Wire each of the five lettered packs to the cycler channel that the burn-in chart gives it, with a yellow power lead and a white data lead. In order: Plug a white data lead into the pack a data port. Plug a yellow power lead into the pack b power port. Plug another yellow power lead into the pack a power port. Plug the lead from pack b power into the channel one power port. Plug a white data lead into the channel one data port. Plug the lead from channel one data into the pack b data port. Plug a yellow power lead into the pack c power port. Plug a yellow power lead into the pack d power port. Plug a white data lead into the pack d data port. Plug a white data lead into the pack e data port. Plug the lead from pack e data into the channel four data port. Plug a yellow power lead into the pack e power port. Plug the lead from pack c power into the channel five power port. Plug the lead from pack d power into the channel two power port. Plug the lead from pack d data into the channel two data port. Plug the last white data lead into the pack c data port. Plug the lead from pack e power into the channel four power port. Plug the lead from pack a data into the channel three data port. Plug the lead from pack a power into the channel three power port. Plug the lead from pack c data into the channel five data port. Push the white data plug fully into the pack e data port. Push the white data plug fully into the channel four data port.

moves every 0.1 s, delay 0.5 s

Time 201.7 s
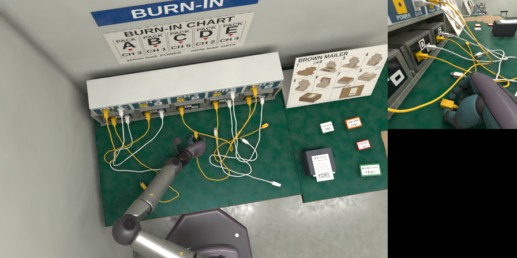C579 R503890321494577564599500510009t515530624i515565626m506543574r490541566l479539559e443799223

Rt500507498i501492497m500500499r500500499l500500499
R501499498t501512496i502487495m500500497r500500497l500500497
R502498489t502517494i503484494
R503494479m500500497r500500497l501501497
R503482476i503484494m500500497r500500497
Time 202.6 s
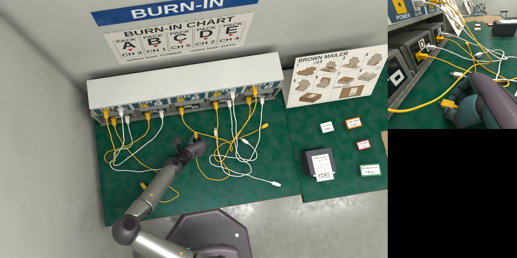C579 R503890319494577564599500510003t515534624i516560625m506544571r490541563l479539557e442798221

R450450507500498500500e503460476
R442455508500498500500m500500497r499501498l500501498
R440457508500498500500
R440458509500498500500
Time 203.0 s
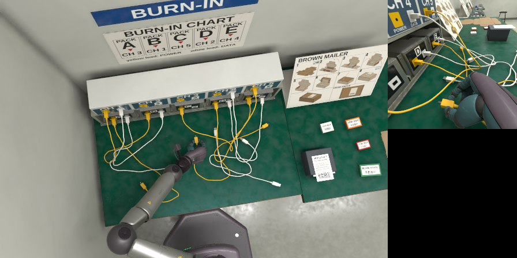C579 R502878313493577564599500511002t515534624i516560625m506544567r490541560l479540554e441785214

R439459509500498500500m500501499r500501499
R439460512501498501500
R441464516
R452476527
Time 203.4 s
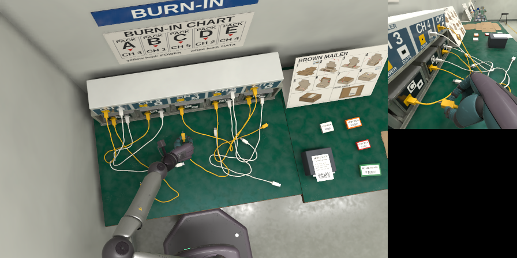C579 R484860315492577563599500513003t515534624i516559625m507544564r490542557l479541552e442772205

R466490537500499500500
R480502538
R490507532
R497505519
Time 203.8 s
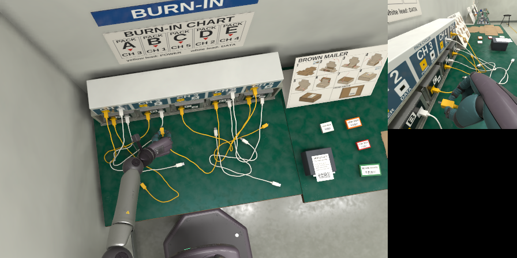C579 R461846319490577563599500515003t515534624i516559625m507545563r490542556l478541551e443767202

hold
hold
hold
hold
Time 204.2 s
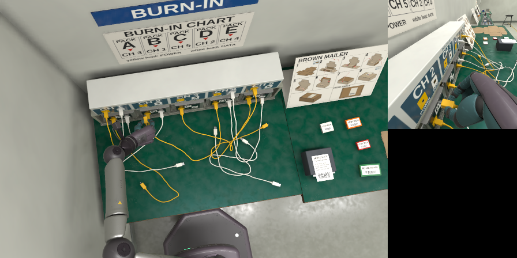C579 R449842332490577563599500515003t515534624i516559625m507545563r490542556l478541551e444773213

hold
hold
hold
hold
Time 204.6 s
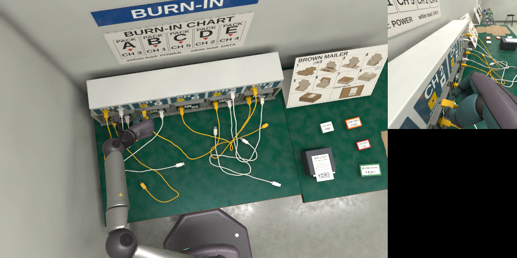C579 R449843335490577563599500516003t515534624i516559625m507545563r490542556l478541551e444775215

hold
hold
hold
hold
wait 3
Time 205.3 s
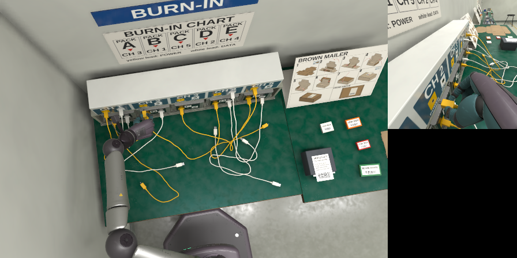C579 R449843335490577563599500516003t515534624i516559625m507545563r490542556l478541551e444775215

hold
hold
Rt503516495r500501500l500501500
hold
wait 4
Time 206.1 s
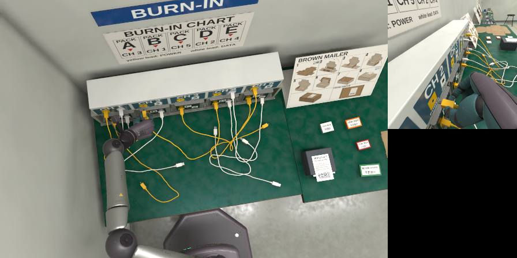C579 R449843335490577563599500516003t515534624i516559625m507545563r490542556l478541551e444775215

hold
hold
hold
hold
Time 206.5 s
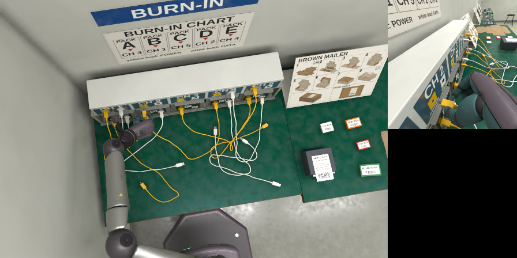C579 R449843335490577563599500516003t515534624i516559625m507545563r490543556l478542551e444775215

hold
hold
hold
hold
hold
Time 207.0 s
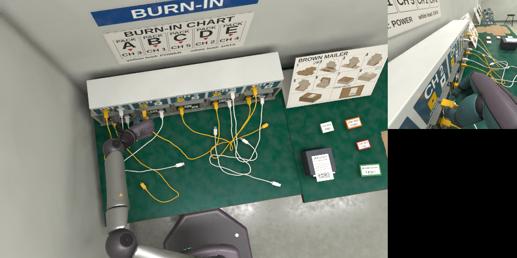C579 R449843335490577563599500516003t515534624i516559625m507545563r490543556l478542551e444775215

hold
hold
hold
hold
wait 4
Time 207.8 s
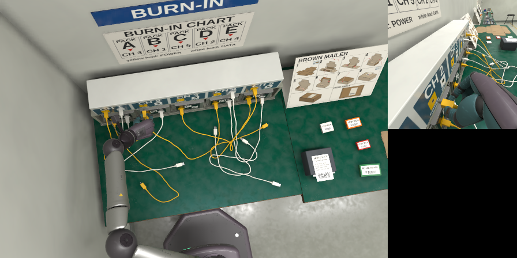C579 R449843335490577563599500516003t516534624i516559625m507545563r490543556l478542551e444775215

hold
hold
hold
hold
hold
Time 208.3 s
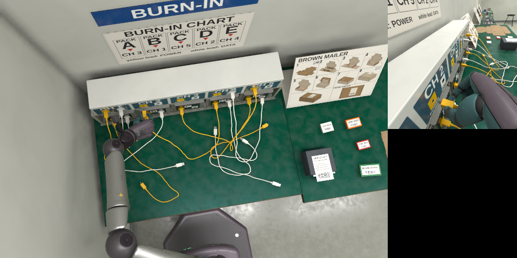C579 R449843335490577563599500516003t516534624i516559625m507545563r490543556l478542551e444775215

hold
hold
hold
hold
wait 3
